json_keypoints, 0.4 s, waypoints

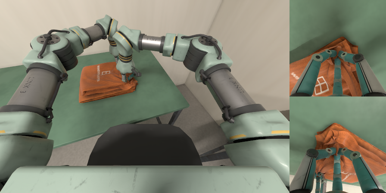R 537 112 877, 13 15 -98, -33 94 10, 0, tips 0 -13 142, 3 3 145, -6 1 147. L 717 169 877, 24 -1 -97, 30 -95 8, 3, tips 0 8 146, 10 -6 147, -8 -5 146. Base. Head 0 52. Camera 102 1 1273, 61 0 -79, 0 -100 0
{"right": {"points": [521.1, 94.1, 994.8, 540.2, 102.7, 876.2, 533.7, 121.5, 878.2], "thumb": [0.0, -12.6, 142.1], "index": [3.2, 2.7, 145.3], "middle": [-5.9, 1.1, 147.4]}, "left": {"points": [687.5, 170.5, 993.6, 720.1, 158.3, 878.2, 713.0, 180.4, 876.2], "thumb": [0.0, 8.5, 146.0], "index": [9.6, -5.7, 146.6], "middle": [-7.8, -4.9, 145.7]}, "base": [0.0, 0.0, 0.000], "head": [0.000, 0.909]}

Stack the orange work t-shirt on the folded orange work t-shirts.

{"right": {"points": [519.9, 93.5, 991.7, 543.8, 84.9, 871.3, 525.9, 136.4, 876.5], "thumb": [0.0, -28.0, 146.4], "index": [24.1, 13.8, 146.5], "middle": [-23.8, 13.7, 146.4]}, "left": {"points": [688.7, 170.6, 989.8, 725.8, 143.9, 875.7, 709.4, 195.1, 871.1], "thumb": [0.0, 27.5, 146.4], "index": [23.5, -13.4, 146.2], "middle": [-23.6, -13.5, 146.3]}, "base": [0.1, -0.2, 0.000], "head": [-0.003, 0.908]}
